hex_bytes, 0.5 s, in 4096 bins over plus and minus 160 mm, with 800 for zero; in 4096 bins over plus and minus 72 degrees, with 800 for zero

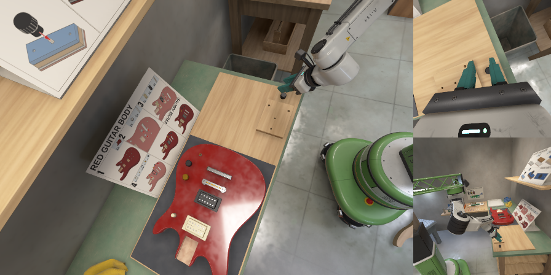R 181 718 480, -50 78 36, 59 1 81, 33. Base. Camera 1678, -17 92 36, 98 18 0

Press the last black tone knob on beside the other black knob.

7008669087FA803810A75800800800
